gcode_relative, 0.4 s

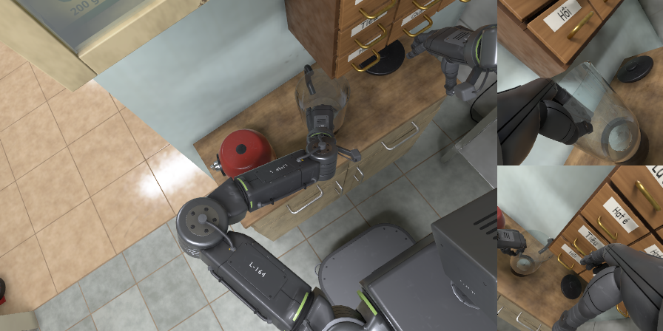R 365 -191 1249, 0 0 -100, 100 0 0, 81, tips 13 -10 103, 18 89 104, 3 90 105, -11 90 102, -24 88 86. L 488 -53 994, 28 -19 -94, -77 54 -34, 0, tips 14 -30 104, 17 -41 105, 4 -39 104, -10 -42 103, -23 -54 91. Camera 186 174 1869, 34 1 -94, -52 -83 -19

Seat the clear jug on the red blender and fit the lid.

T1 G91 G1 X-0.3 Y0.5 Z0.1
T2 G91 G1 X-17.7 Y53.4 Z24.7 A-0.3 B-0.2 C1.6 S0.0
T2 M100 (index) -0.3 -0.9 1.5
T2 M100 (middle) -0.4 -0.7 0.9
